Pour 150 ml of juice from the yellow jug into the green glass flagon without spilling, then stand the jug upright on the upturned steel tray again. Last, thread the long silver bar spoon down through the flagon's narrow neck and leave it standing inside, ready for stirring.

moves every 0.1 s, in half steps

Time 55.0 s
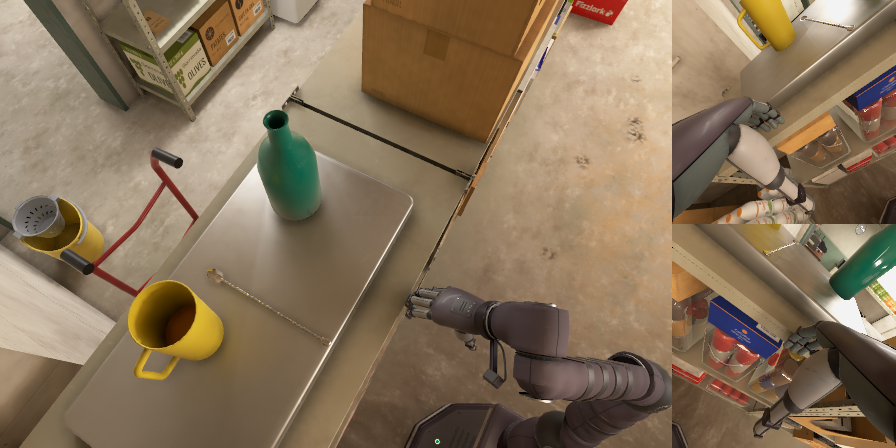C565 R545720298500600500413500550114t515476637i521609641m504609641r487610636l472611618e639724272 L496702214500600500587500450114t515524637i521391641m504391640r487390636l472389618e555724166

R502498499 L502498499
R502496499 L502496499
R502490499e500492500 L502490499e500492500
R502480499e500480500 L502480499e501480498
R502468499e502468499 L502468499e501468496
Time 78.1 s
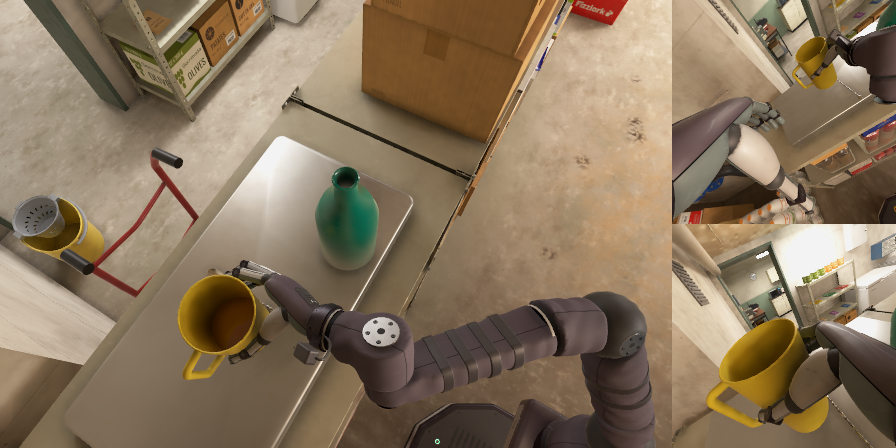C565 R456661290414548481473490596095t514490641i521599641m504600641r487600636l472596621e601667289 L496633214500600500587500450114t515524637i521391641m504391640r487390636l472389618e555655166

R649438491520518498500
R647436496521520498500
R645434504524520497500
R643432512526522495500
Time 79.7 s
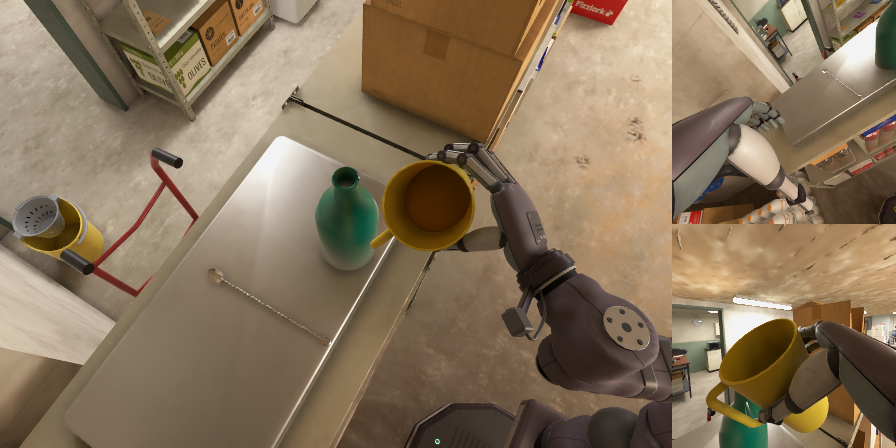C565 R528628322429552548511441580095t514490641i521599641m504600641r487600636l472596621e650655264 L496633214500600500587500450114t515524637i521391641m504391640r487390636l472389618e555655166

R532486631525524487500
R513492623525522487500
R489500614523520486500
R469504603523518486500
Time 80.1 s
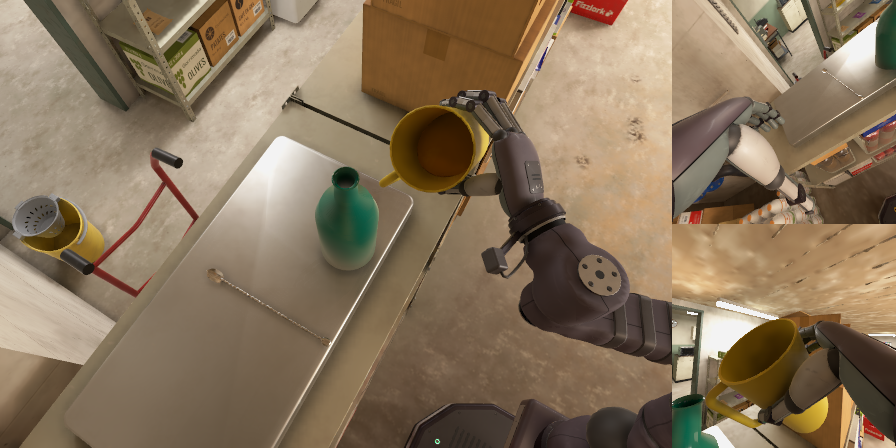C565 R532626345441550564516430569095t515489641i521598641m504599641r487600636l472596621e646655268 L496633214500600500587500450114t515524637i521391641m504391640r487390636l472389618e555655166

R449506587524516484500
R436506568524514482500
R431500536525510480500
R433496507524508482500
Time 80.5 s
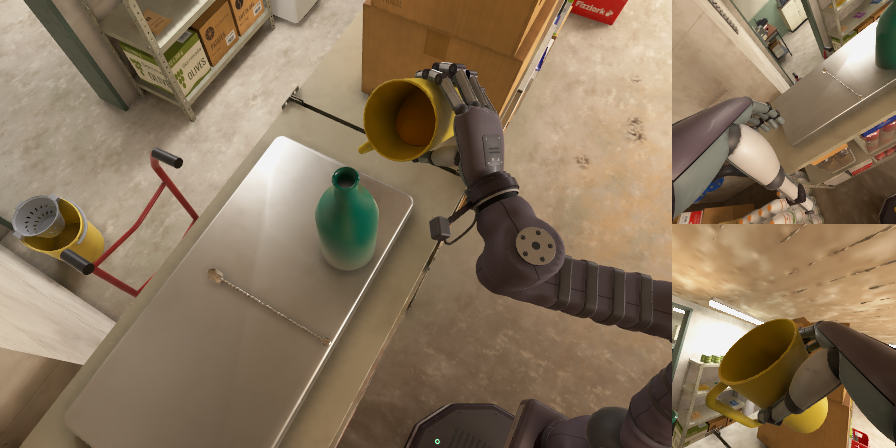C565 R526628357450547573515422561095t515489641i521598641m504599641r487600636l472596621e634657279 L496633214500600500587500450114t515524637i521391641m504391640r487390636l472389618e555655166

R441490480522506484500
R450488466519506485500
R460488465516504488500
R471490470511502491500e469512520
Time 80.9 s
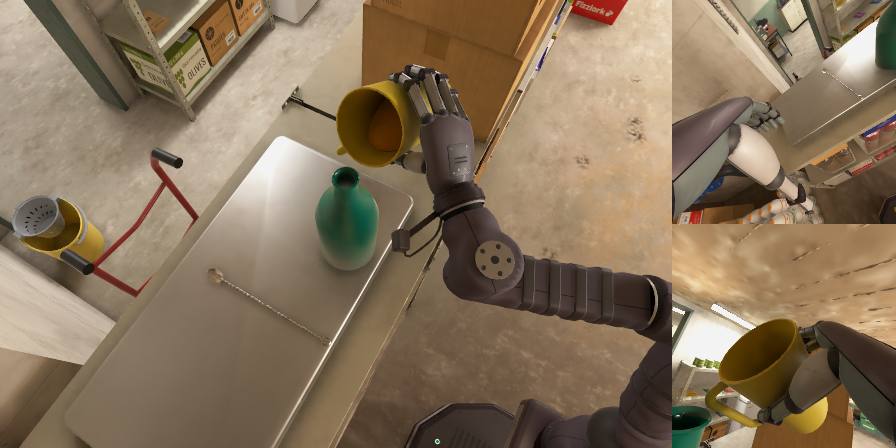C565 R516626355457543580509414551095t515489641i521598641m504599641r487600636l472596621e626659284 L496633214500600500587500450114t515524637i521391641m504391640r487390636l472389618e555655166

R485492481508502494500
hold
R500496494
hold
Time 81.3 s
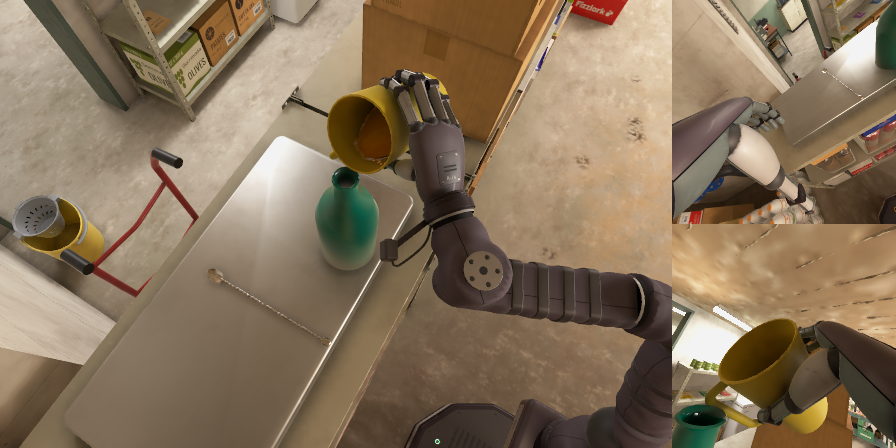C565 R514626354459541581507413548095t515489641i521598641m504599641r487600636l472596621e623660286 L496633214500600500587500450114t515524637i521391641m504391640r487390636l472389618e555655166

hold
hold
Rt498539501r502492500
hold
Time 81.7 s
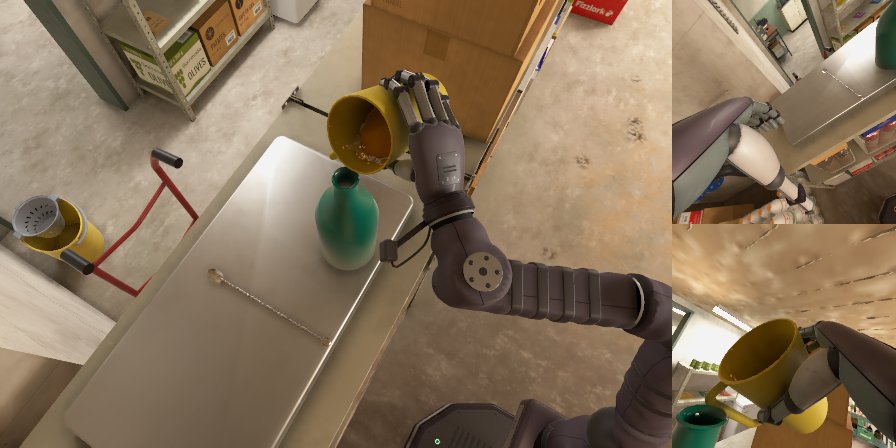C565 R514626353459541581507413548095t515489641i521598641m504599641r487600636l472596621e623660286 L496633214500600500587500450114t515524637i521391641m504391640r487390636l472389618e555655166

hold
hold
hold
hold
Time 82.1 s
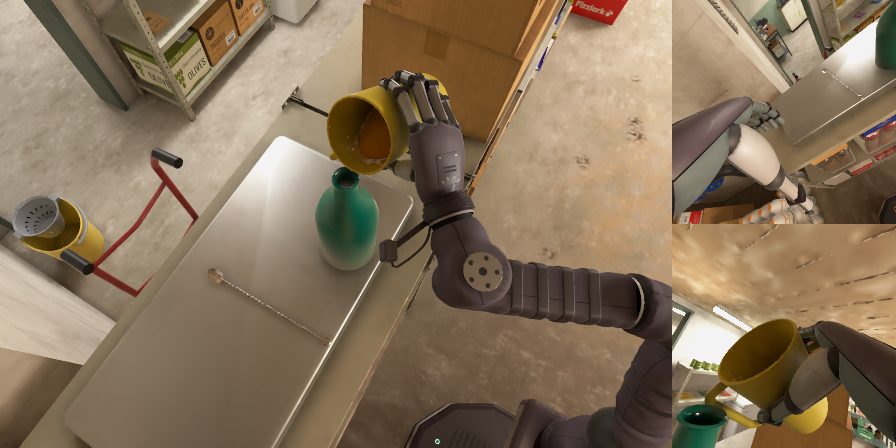C565 R514626353459541581507413548095t515489640i521598641m504599641r488599636l472596621e623660286 L496633214500600500587500450114t515524637i521391641m504391640r487390636l472389618e555655166

hold
hold
hold
hold
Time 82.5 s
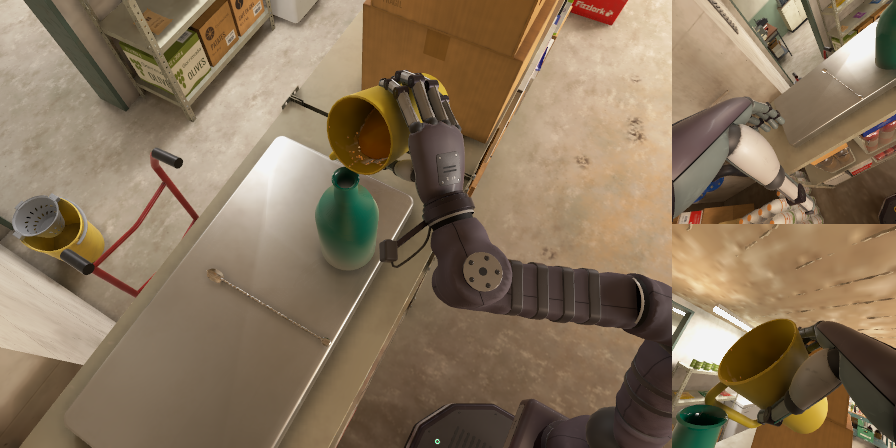C565 R514626353459541581507413548095t515489640i521598641m504599641r488599636l472596621e623660286 L496633214500600500587500450114t515524637i521391641m504391640r487390636l472389618e555655166

hold
hold
hold
hold
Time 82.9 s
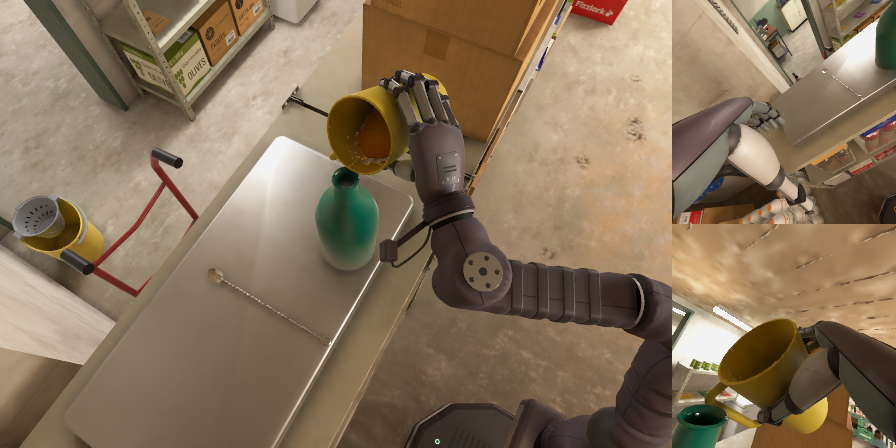C565 R514626353459541581507413548095t515489640i521598641m504599641r488599636l472596621e623660286 L496633214500600500587500450114t515524637i521391641m504391640r487390636l472389618e555655166

hold
hold
hold
Rt497539501
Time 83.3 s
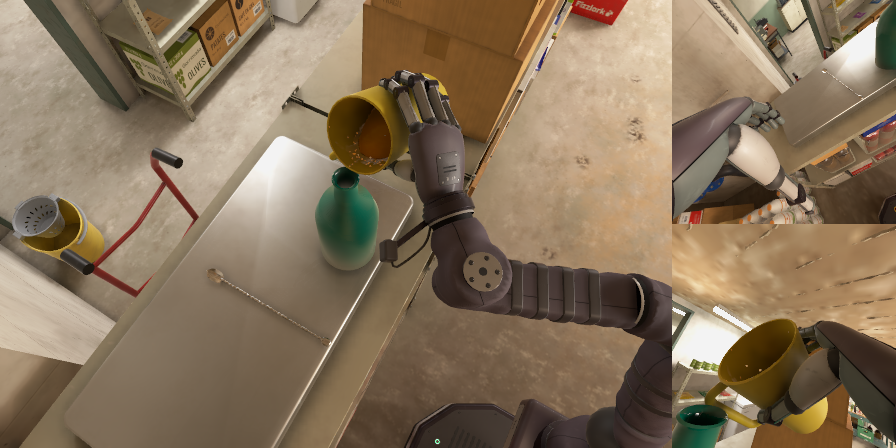C565 R514626353459541581507413548095t515489640i521598641m504599641r488599636l472596621e623660286 L496633214500600500587500450114t515524637i521391641m504391640r487390636l472389618e555655166

hold
hold
hold
hold
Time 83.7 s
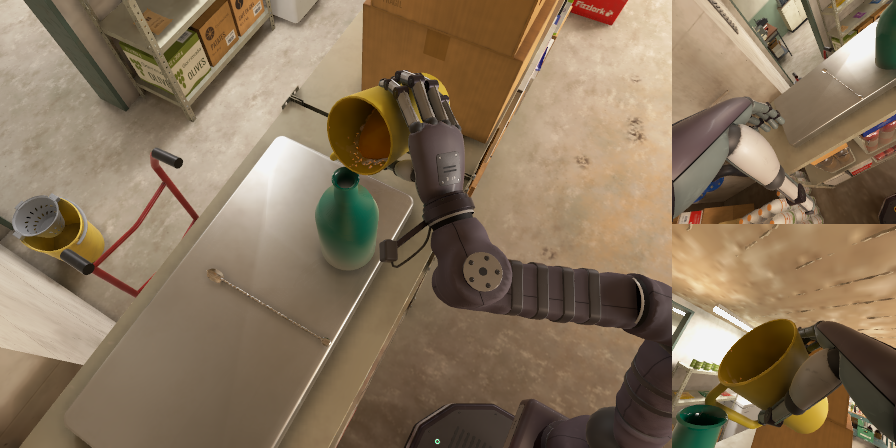C565 R514626353459541581507413548095t514488640i521597641m504598641r488599636l472596621e623660286 L496633214500600500587500450114t515524637i521391641m504391640r487390636l472389618e555655166

hold
hold
hold
hold
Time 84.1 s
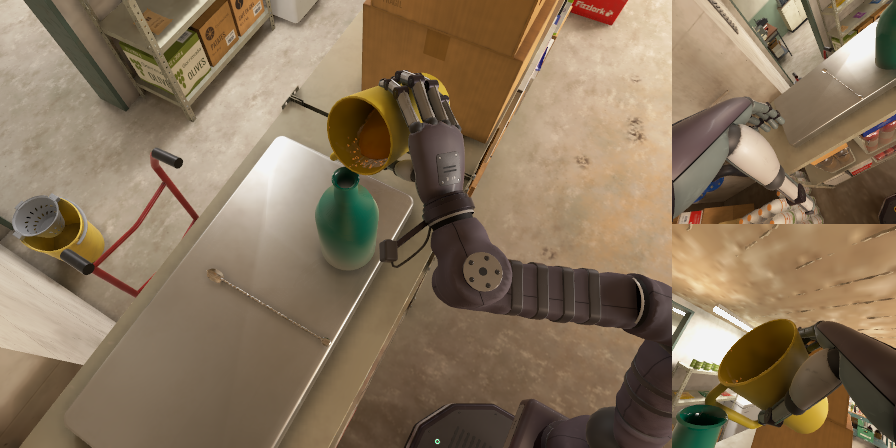C565 R514626353459541581507413548095t514488640i521597641m504598641r488599636l472596621e623660286 L496633214500600500587500450114t515524637i521391641m504391640r487390636l472389618e555655166

hold
hold
hold
hold
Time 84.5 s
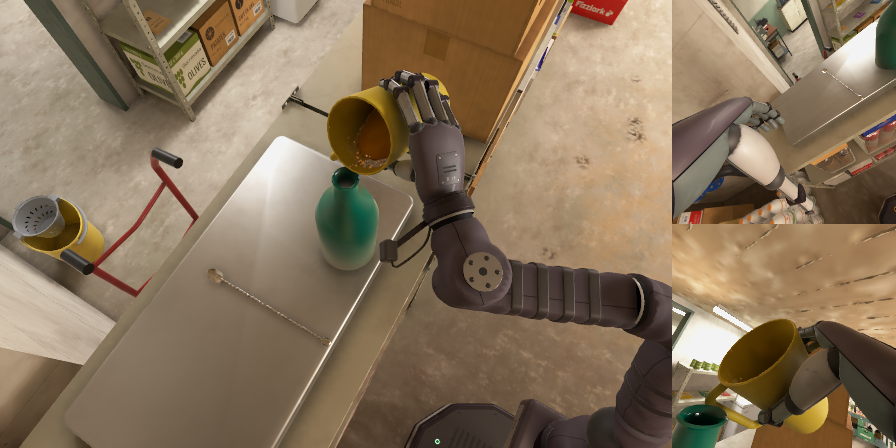C565 R514626353459541581507413548095t514488640i521597641m504598641r488599636l472596621e623660286 L496633214500600500587500450114t515524637i521391641m504391640r487390636l472389618e555655166

Rt499540501r501492501
hold
hold
hold
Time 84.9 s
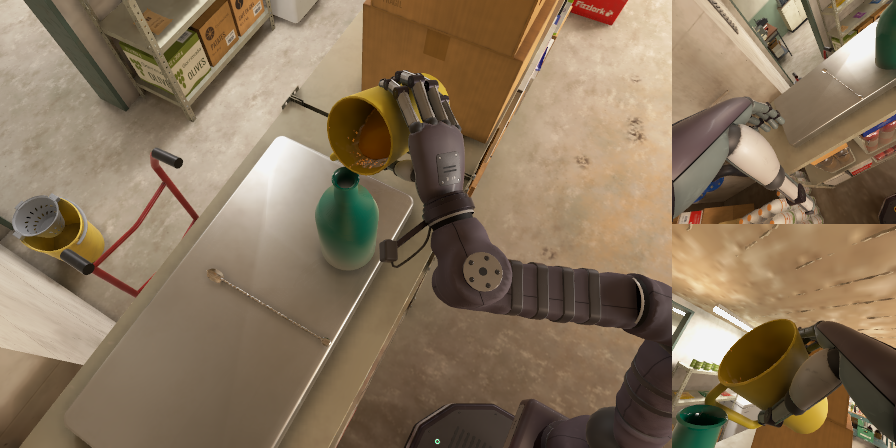C565 R514626353459541581507413548095t514488640i521597641m504598641r488599636l472596621e623660286 L496633214500600500587500450114t515524637i521391641m504391640r487390636l472389618e555655166

hold
hold
hold
hold
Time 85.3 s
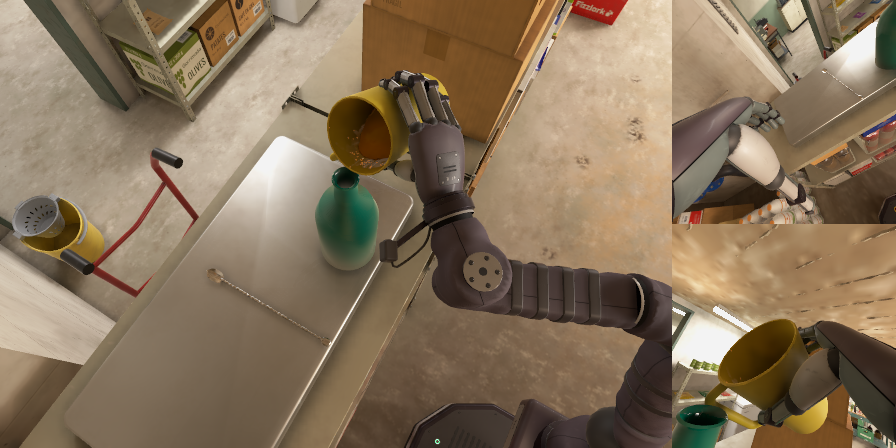C565 R514626353459541581507413548095t514488640i521597641m504598641r488599636l472596621e623660286 L496633214500600500587500450114t515524637i521391641m504391640r487390636l472389618e555655166

Rt500540502i499475499m500486499
hold
hold
hold
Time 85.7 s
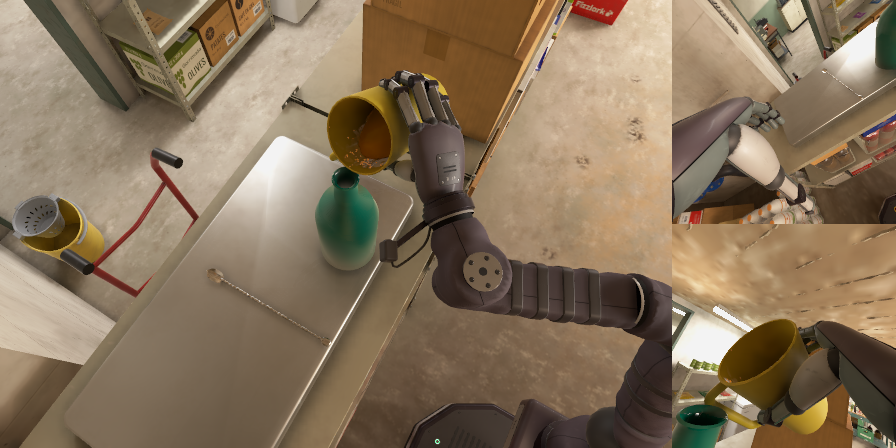C565 R514626353459541581507413548095t515488640i521597641m504598641r488599636l472596621e623660286 L496633214500600500587500450114t515524637i521391641m504391640r487390636l472389618e555655166

hold
hold
hold
hold
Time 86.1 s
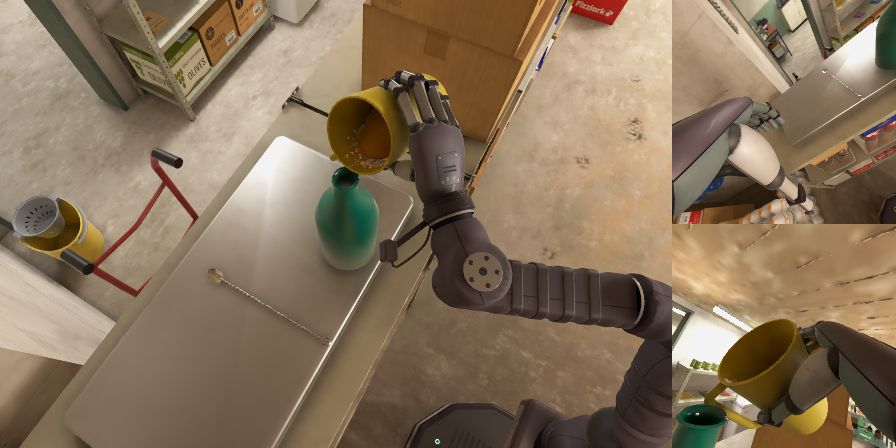C565 R514626353459541581507413548095t515488640i521597641m504598641r487598637l472596621e623660286 L496633214500600500587500450114t515524637i521391641m504391640r487390636l472389618e555655166

hold
hold
hold
hold
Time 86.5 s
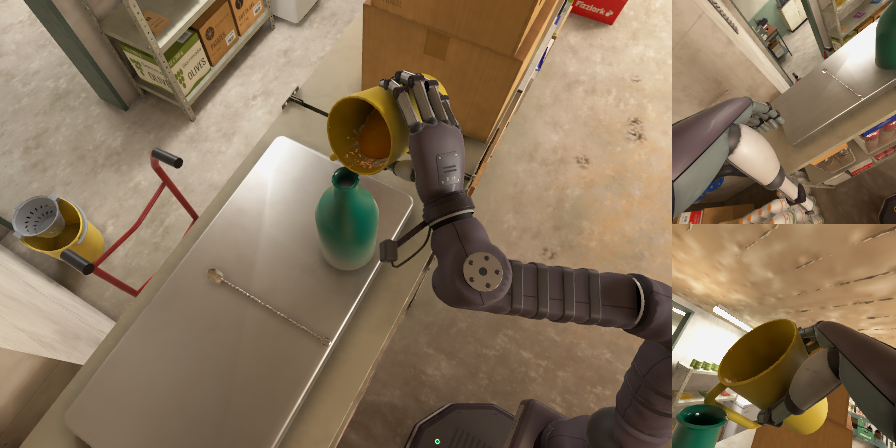C565 R514626353459541581507413548095t515488640i521597641m504598641r487598637l472596621e623660286 L496633214500600500587500450114t515524637i521391641m504391640r487390636l472389618e555655166

hold
hold
hold
hold
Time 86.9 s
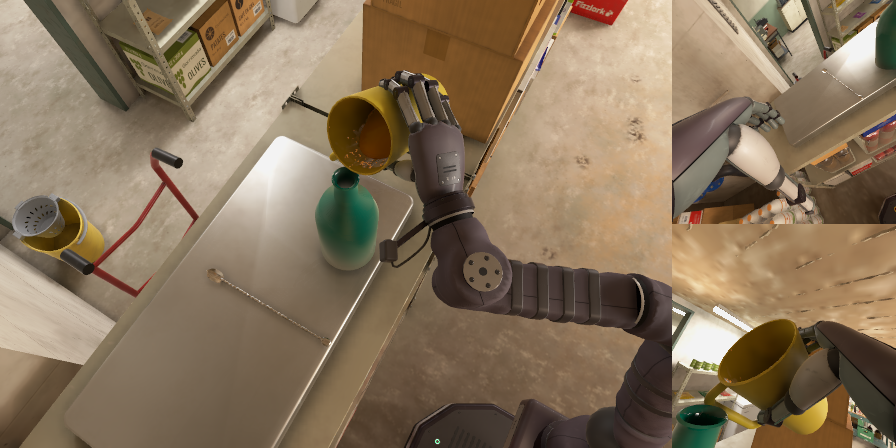C565 R514626353459541581507413548095t515488640i521597641m504598641r487598637l472596621e623660286 L496633214500600500587500450114t515524637i521391641m504391640r487390636l472389618e555655166

hold
hold
hold
hold
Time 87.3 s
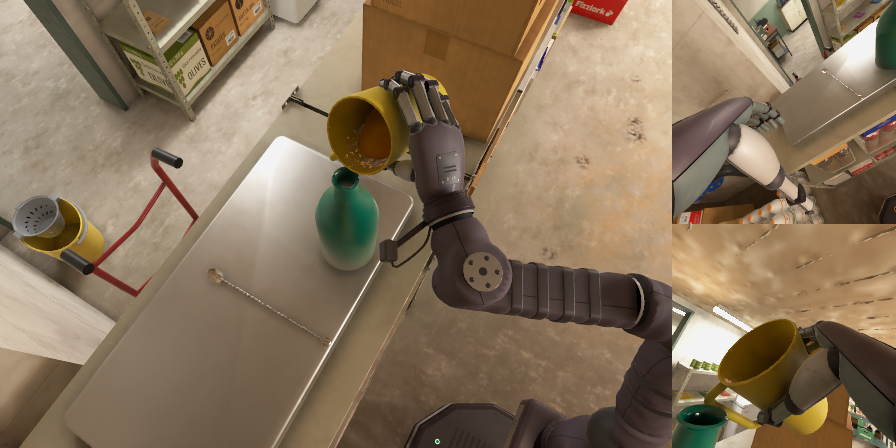C565 R514626353459541581507413548095t515488640i521597641m504598641r487598637l472596621e623660286 L496633214500600500587500450114t515524637i521391641m504391640r487390636l472389618e555655166

hold
hold
hold
R503498497502500499500
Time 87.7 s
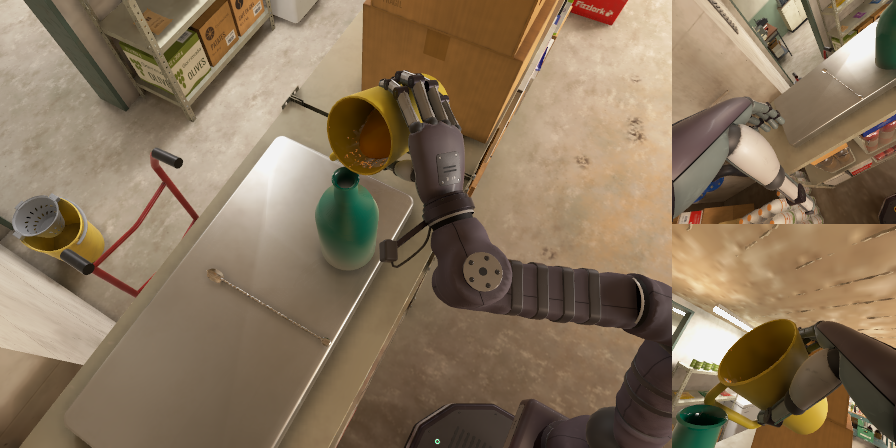C565 R514626353459541581507413548095t515488640i521597641m504598641r487598637l472596621e623660286 L496633214500600500587500450114t515524637i521391641m504391640r487390636l472389618e555655166

R502500494503502497500
R500502494504502495500
R498504493506502493500
R496506493509500492500
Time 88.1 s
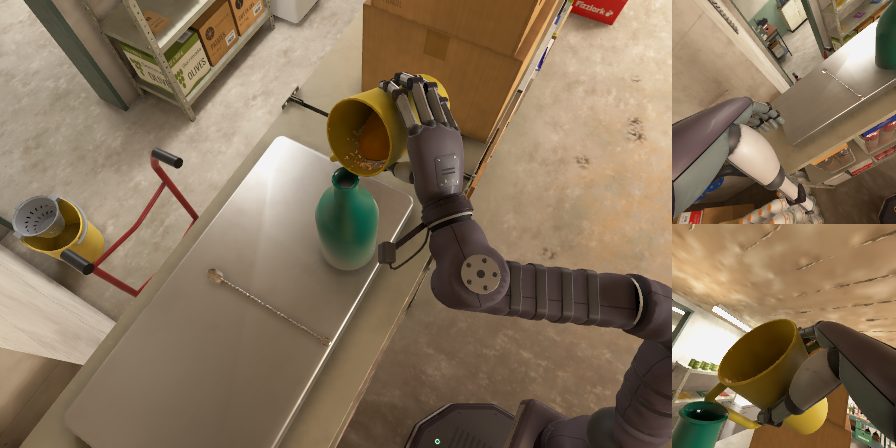C565 R513626353460541582506412547095t515488640i521597641m504598641r487598637l472596621e623660286 L496633214500600500587500450114t515524637i521391641m504391640r487390636l472389618e555655166

R496508493509500490500
R496504493512500489500
R498502493512500489500
R498496493514500488500
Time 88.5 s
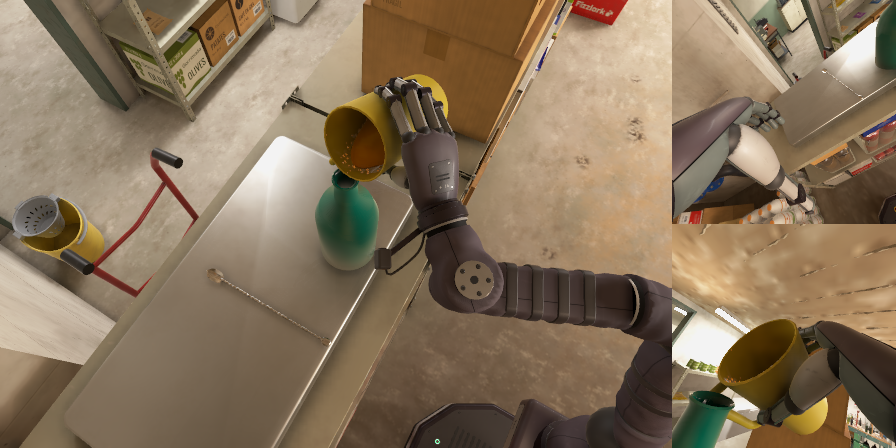C565 R512628353463539584501409542095t515488640i521597641m504598641r488598637l472596621e623660286 L496633214500600500587500450114t515524637i521391641m504391640r487390636l472389618e555655166

R499494496514500488500
R501492496512500489500
R503492497511500491500
R504494499509500492500
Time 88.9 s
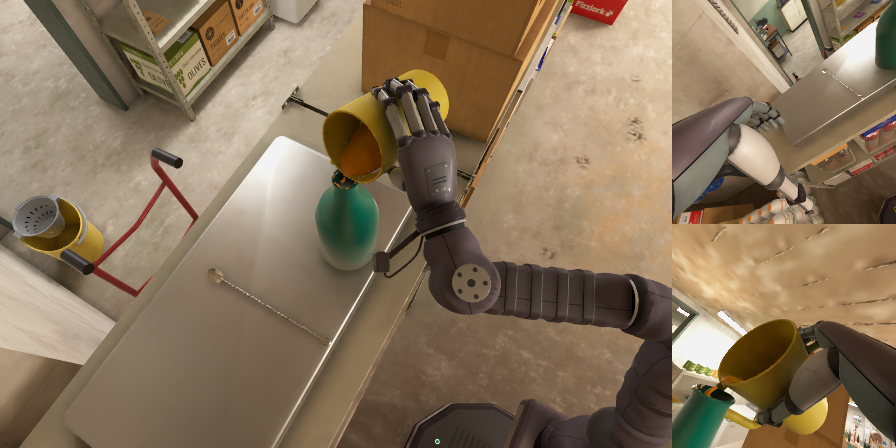C565 R512627352465536586497407537095t515488640i521597641m504598641r488598637l472596621e624660286 L496633214500600500587500450114t515524637i521391641m504391640r487390636l472389618e555655166

R504494499508500494500t502546500i499475498m500487498r500495500l500499500
R506494500506500495500
hold
R504496499503500497500
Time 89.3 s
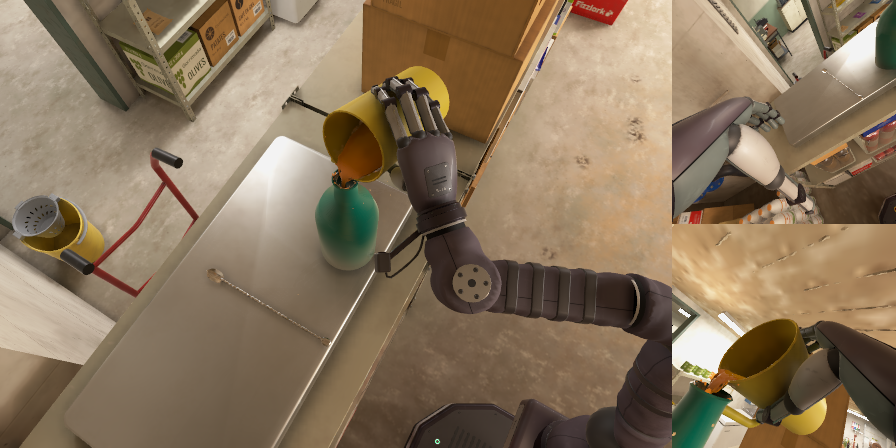C565 R512627353466533588493406533094t517489640i520598641m503598641r487599636l472595621e624660286 L496633214500600500587500450114t515524637i521391641m504391640r487390636l472389618e555655166

hold
hold
R503496497502500499500
hold
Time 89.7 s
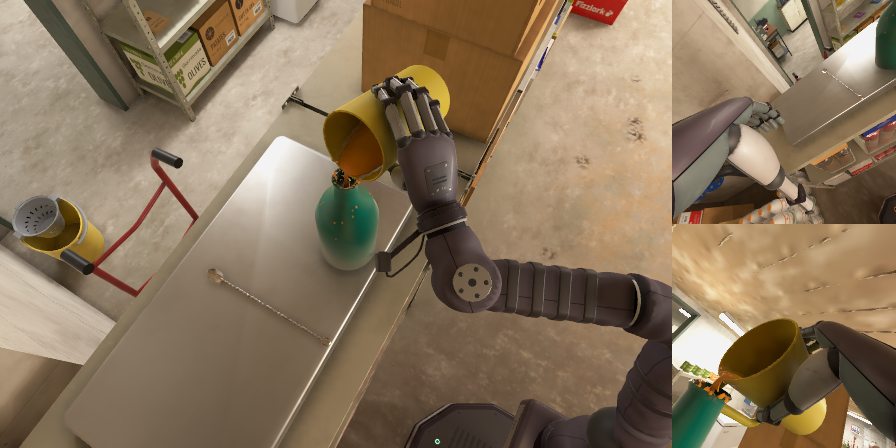C565 R513627353466533588493406533094t518489640i520598641m503599641r487599636l472595621e625660286 L496633214500600500587500450114t515524637i521391641m504391640r487390636l472389618e555655166

R503494497502500499500
R501494496502500499500
R501496496503500497500
R501496496
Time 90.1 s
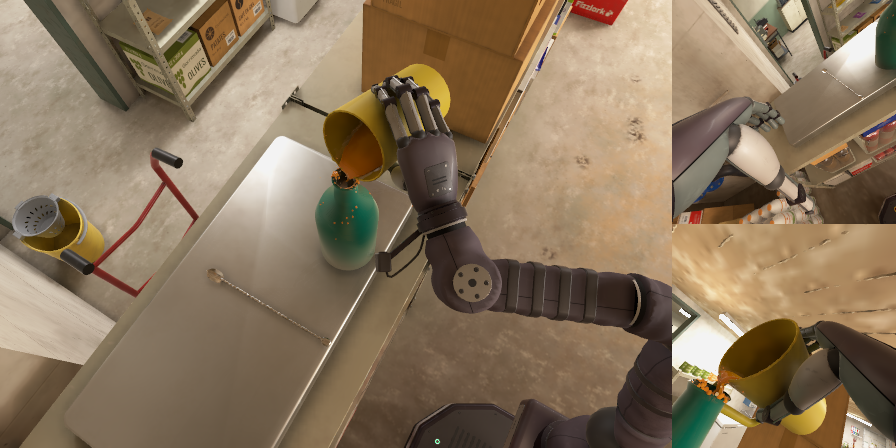C565 R513626353466533588492406532094t518489640i520598641m503599641r487599636l472595621e625660286 L496633214500600500587500450114t515524637i521391641m504391640r487390636l472389618e555655166

hold
R503496497502500499500
R501496496502500499500
R501496496
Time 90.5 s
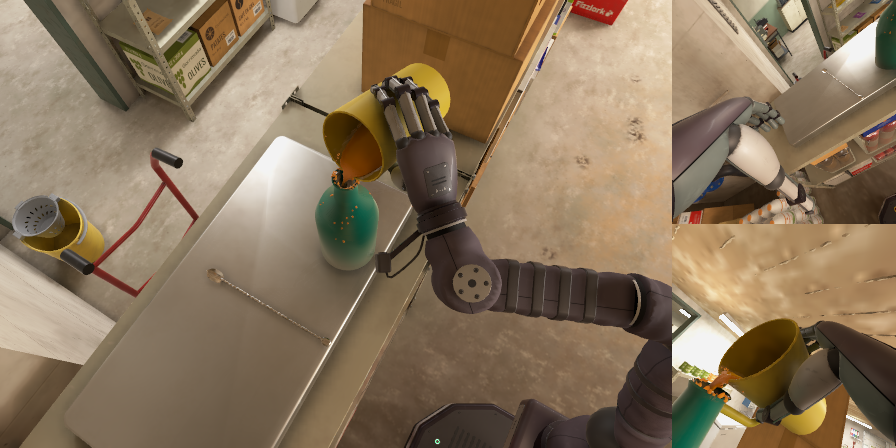C565 R513626353467532589491405531094t518489640i520598641m503599641r487599636l472595621e625660286 L496633214500600500587500450114t515524637i521391641m504391640r487390636l472389618e555655166

R501496496502500499500
hold
R503496497503500497500
R503496497
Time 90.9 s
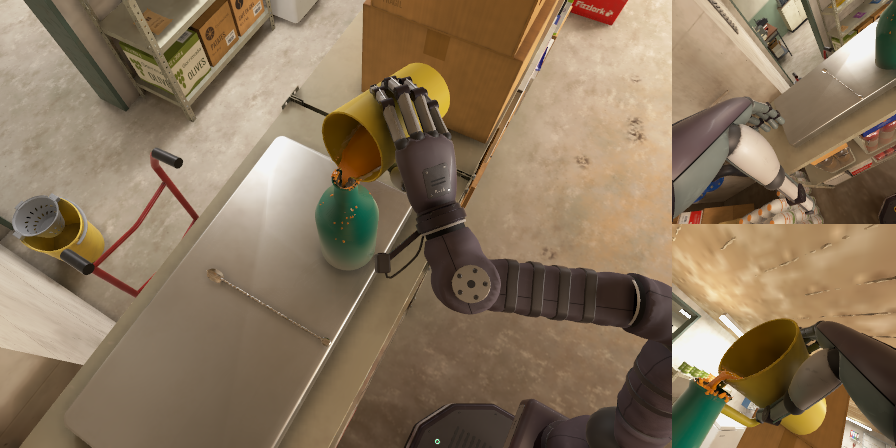C565 R512626353467531589490405530094t518489640i520598641m503599641r487599636l472595621e625660286 L496633214500600500587500450114t515524637i521391641m504391640r487390636l472389618e555655166

hold
R501496496502500499500
R501494496502500499500
hold
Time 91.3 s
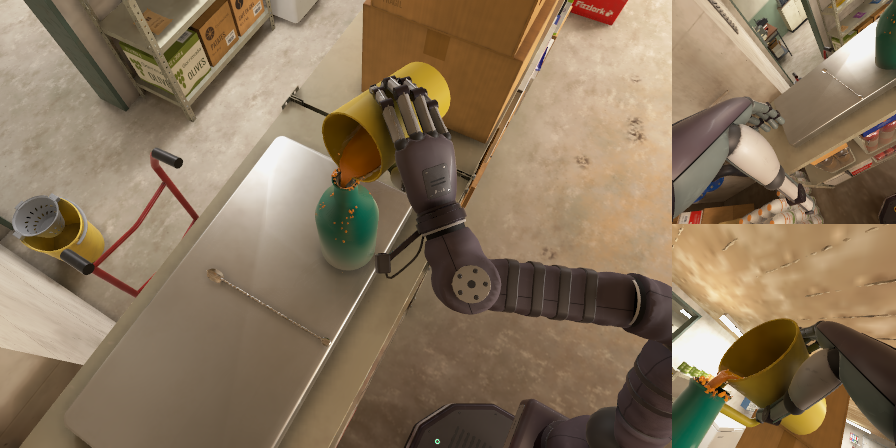C565 R512626353467531589489405529094t518489640i520598641m503599641r487599636l472595621e625660286 L496633214500600500587500450114t515524637i521391641m504391640r487390636l472389618e555655166

R503494497502500499500
R503496497502500499500
R503496497
R501496496503500497500
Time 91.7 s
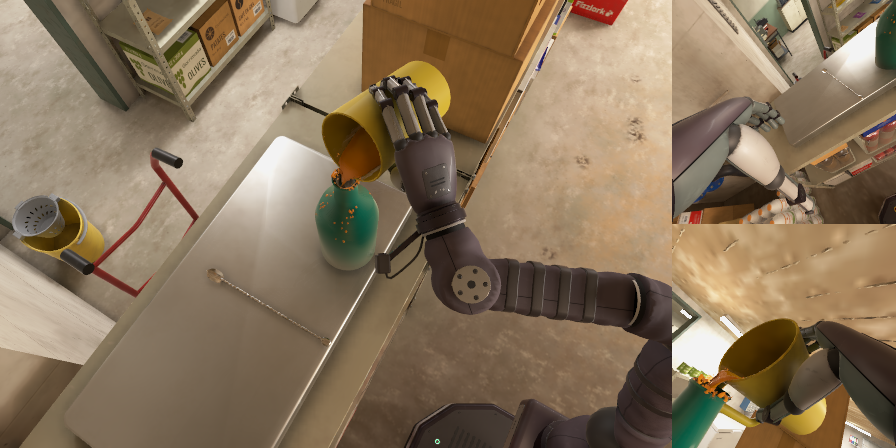C565 R512626352467530589489405528094t518489640i520598641m503599641r487599636l472595621e625660286 L496633214500600500587500450114t515524637i521391641m504391640r487390636l472389618e555655166

hold
hold
R501496496502500499500
R503496497502500499500
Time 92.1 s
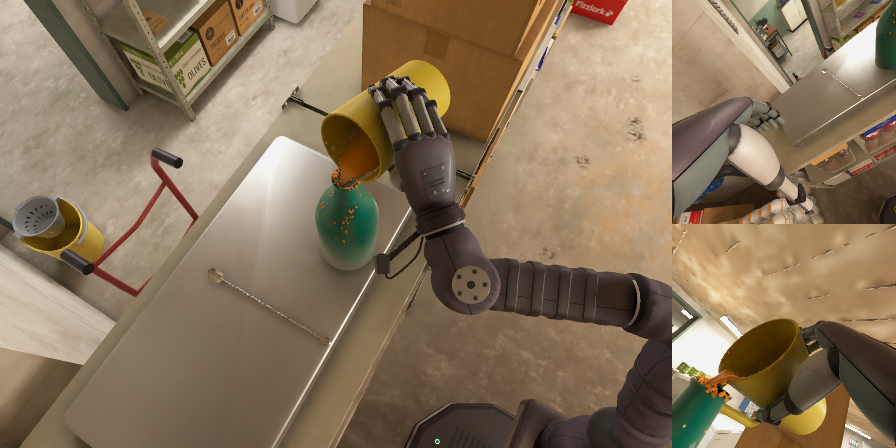C565 R512625352468530590488405528094t518489640i520598641m503599641r487599636l472595621e625660286 L496633214500600500587500450114t515524637i521391641m504391640r487390636l472389618e555655166

R503496497
R503496497502500499500
R501496496502500499500
R501496496503500497500
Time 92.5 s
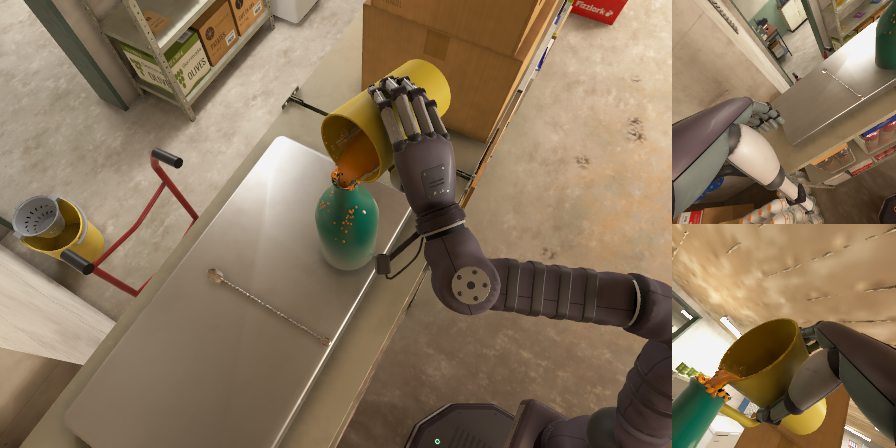C565 R512625352468529590487404526094t518489640i520598641m503599641r487599636l472595621e625660286 L496633214500600500587500450114t515524637i521391641m504391640r487390636l472389618e555655166

R501496496
hold
R503496497502500499500
R503496497500500500500
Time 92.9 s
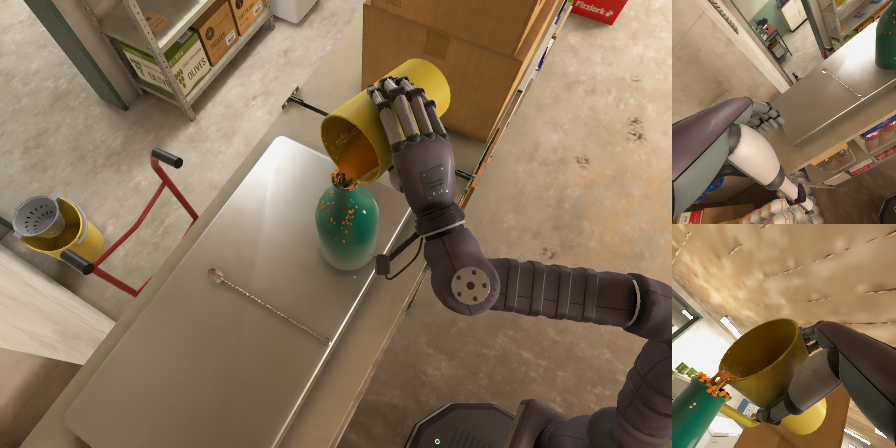C565 R512625352468529590486404526094t518489640i520598641m503599641r487599636l472595621e625660286 L496633214500600500587500450114t515524637i521391641m504391640r487390636l472389618e555655166

R501498496497500503500
R501500496494500507500
R501502496488500511500
R503504497488500513500
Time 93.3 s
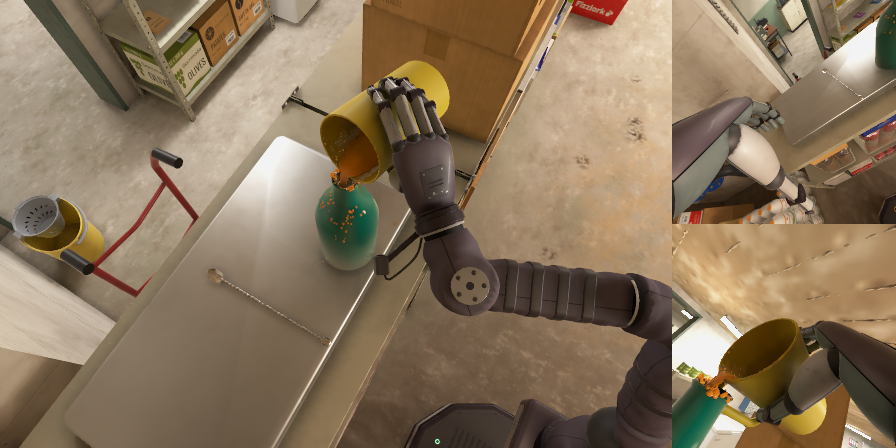C565 R512625352467530590488405528094t518489640i520598641m503599641r487599636l472595621e624660286 L496633214500600500587500450114t515524637i521391641m504391640r487390636l472389618e555655166

R503504497486500512500
R504502499488500511500
R504500499491500508500
R504500499
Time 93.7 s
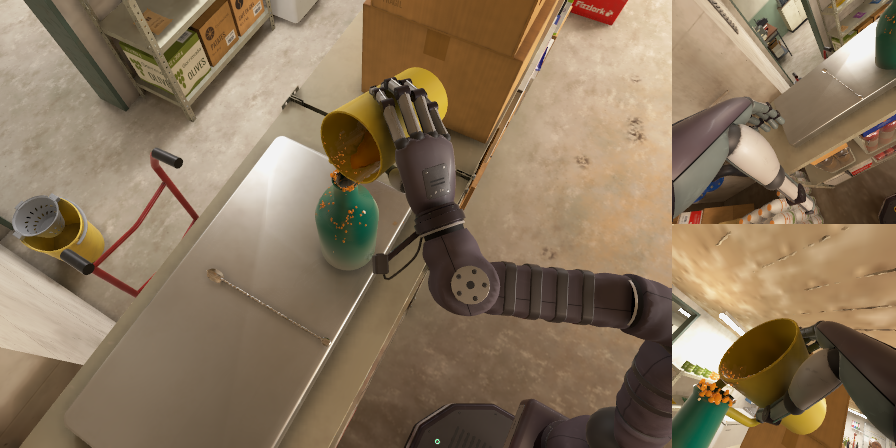C565 R512626352466534588494406534094t518489640i520598641m503599641r487599636l472595621e623660286 L496633214500600500587500450114t515524637i521391641m504391640r487390636l472389618e555655166

hold
hold
hold
hold
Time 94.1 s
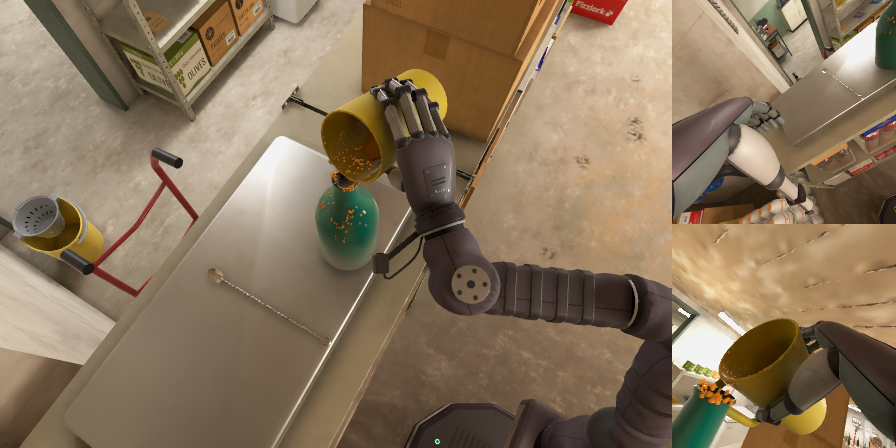C565 R512627352465535587495407536094t518489640i520598641m503599641r487599636l472595621e623660286 L496633214500600500587500450114t515524637i521391641m504391640r487390636l472389618e555655166

hold
hold
hold
hold
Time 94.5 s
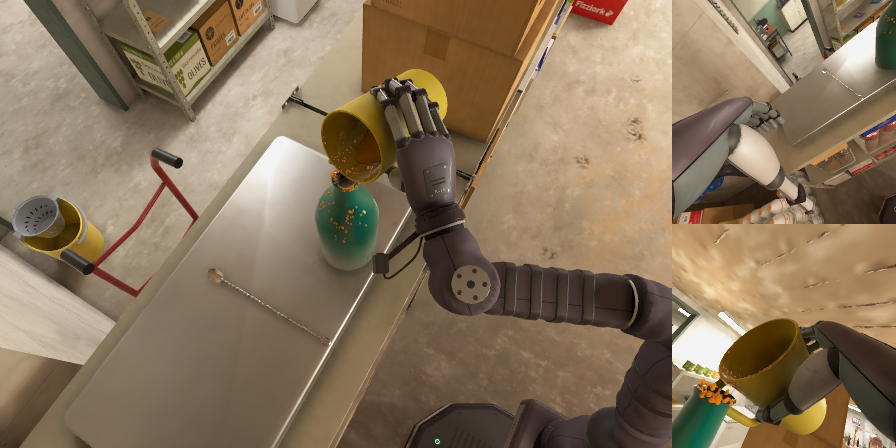C565 R512627352465535587495407536094t518489640i520598641m503599641r487599636l472595621e623660286 L496633214500600500587500450114t515524637i521391641m504391640r487390636l472389618e555655166

hold
hold
hold
hold
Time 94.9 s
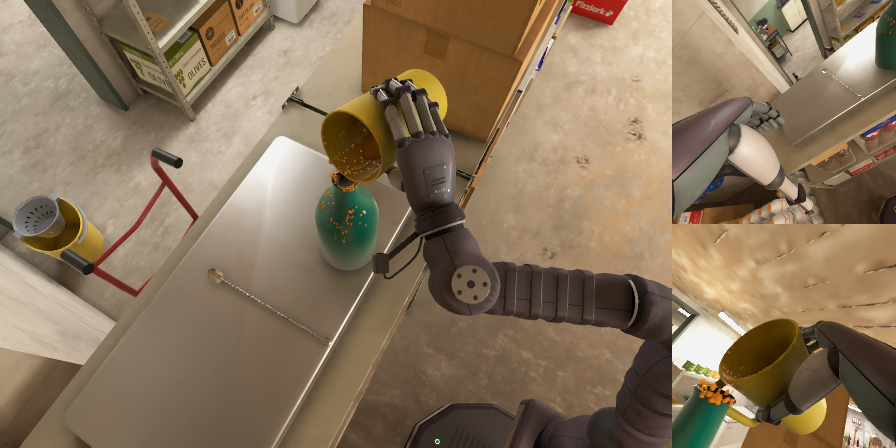C565 R512627352465535587495407536094t518489640i520598641m503599641r487599636l472595621e623660286 L496633214500600500587500450114t515524637i521391641m504391640r487390636l472389618e555655166

hold
hold
hold
hold
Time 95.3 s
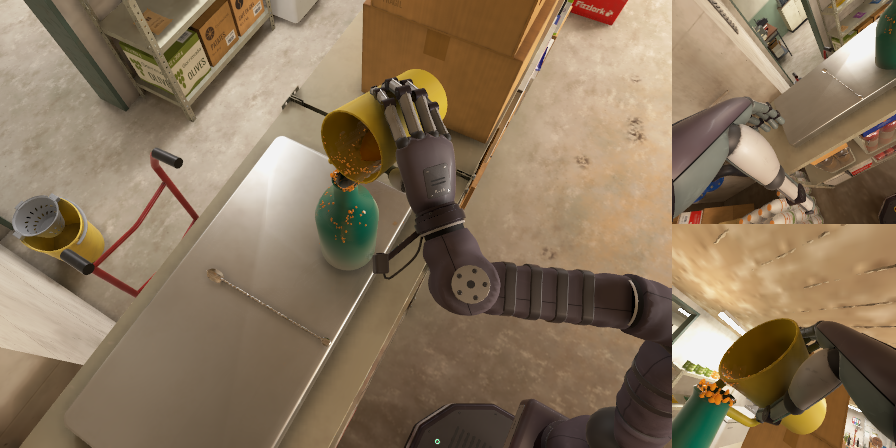C565 R512627352465535587495407536094t518489640i520598641m503599641r487599636l472595621e623660286 L496633214500600500587500450114t515524637i521391641m504391640r487390636l472389618e555655166

hold
hold
hold
hold
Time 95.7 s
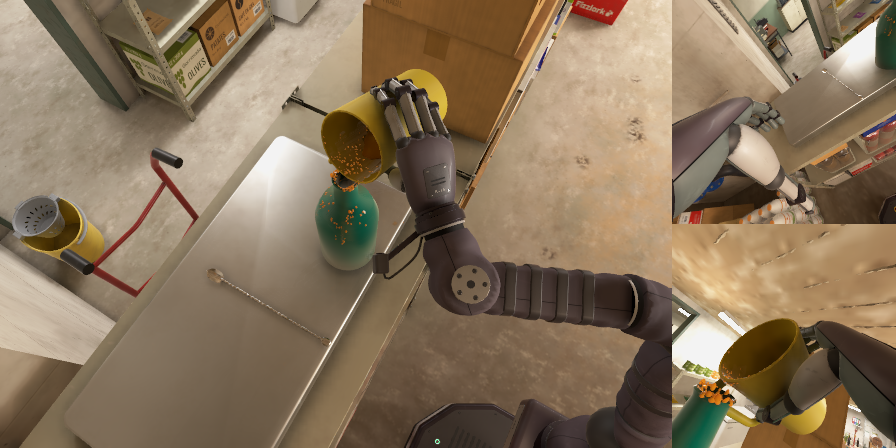C565 R512627352465535587495407536094t518489640i520598641m503599641r487599636l472595621e623660286 L496633214500600500587500450114t515524637i521391641m504391640r487390636l472389618e555655166

hold
hold
hold
hold
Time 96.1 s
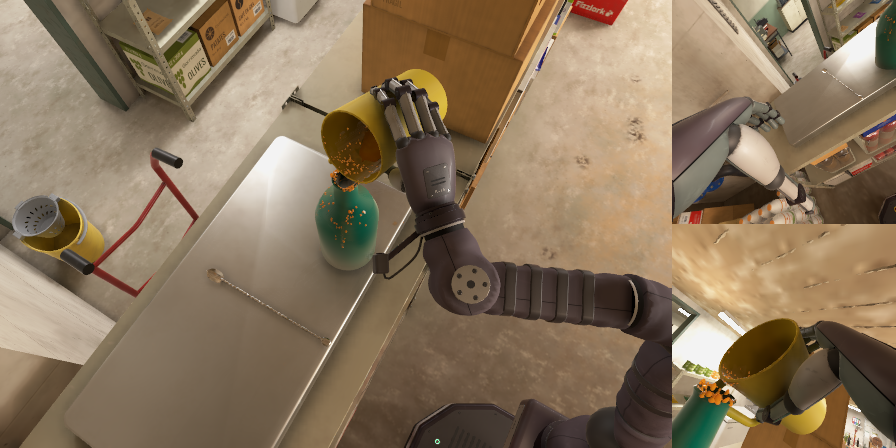C565 R512627352465535587495407536094t518489640i520598641m503599641r487599636l472595621e623660286 L496633214500600500587500450114t515524637i521391641m504391640r487390636l472389618e555655166

hold
hold
hold
hold
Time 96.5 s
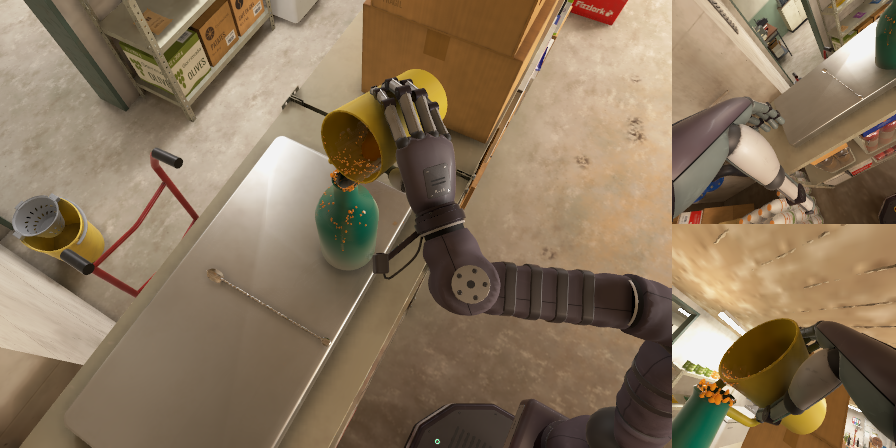C565 R512627352465535587495407536094t518489640i520598641m503599641r487599636l472595621e623660286 L496633214500600500587500450114t515524637i521391641m504391640r487390636l472389618e555655166

hold
hold
hold
hold
